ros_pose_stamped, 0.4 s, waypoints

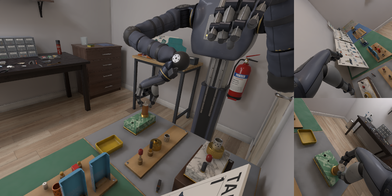R 491 -106 96, 6 -1 -100, 48 -88 4, 21, tips 15 30 124, 23 66 125, 6 66 124, -10 43 56, -22 42 51. L 610 165 387, 17 0 -99, -99 0 -17, 96, tips 15 12 123, 21 -106 124, 4 -106 125, -13 -107 122, -28 -104 102. Camera 940 250 404, -71 -56 -44, -64 76 7
right_pose: {position: {x: 0.4905, y: -0.1057, z: 0.0956}, orientation: {x: 0.968, y: 0.250, z: 0.027, w: 0.012}}
right_gripper: {position: 0.0212}
right_thumb: {thumb_x: 0.0149, thumb_y: 0.0296, thumb_z: 0.1236}
right_index: {index_x: 0.0232, index_y: 0.0660, index_z: 0.1252}
right_middle: {middle_x: 0.0063, middle_y: 0.0656, middle_z: 0.1243}
right_ring: {ring_x: -0.0101, ring_y: 0.0430, ring_z: 0.0559}
right_little: {little_x: -0.0219, little_y: 0.0417, little_z: 0.0514}
left_pose: {position: {x: 0.6099, y: 0.1651, z: 0.3871}, orientation: {x: -0.705, y: 0.704, z: -0.061, w: 0.062}}
left_gripper: {position: 0.0960}
left_thumb: {thumb_x: 0.0151, thumb_y: 0.0120, thumb_z: 0.1231}
left_index: {index_x: 0.0211, index_y: -0.1056, index_z: 0.1242}
left_middle: {middle_x: 0.0040, middle_y: -0.1062, middle_z: 0.1253}
left_ring: {ring_x: -0.0125, ring_y: -0.1069, ring_z: 0.1215}
left_little: {little_x: -0.0282, little_y: -0.1044, little_z: 0.1022}

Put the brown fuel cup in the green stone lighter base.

right_pose: {position: {x: 0.4909, y: -0.1057, z: 0.0924}, orientation: {x: 0.968, y: 0.250, z: 0.029, w: 0.010}}
right_gripper: {position: 0.0066}
right_thumb: {thumb_x: 0.0161, thumb_y: 0.0406, thumb_z: 0.1205}
right_index: {index_x: 0.0224, index_y: 0.0604, index_z: 0.1233}
right_middle: {middle_x: 0.0062, middle_y: 0.0606, middle_z: 0.1225}
right_ring: {ring_x: -0.0104, ring_y: 0.0425, ring_z: 0.0560}
right_little: {little_x: -0.0212, little_y: 0.0408, little_z: 0.0522}
left_pose: {position: {x: 0.6097, y: 0.1647, z: 0.3874}, orientation: {x: -0.705, y: 0.704, z: -0.061, w: 0.061}}
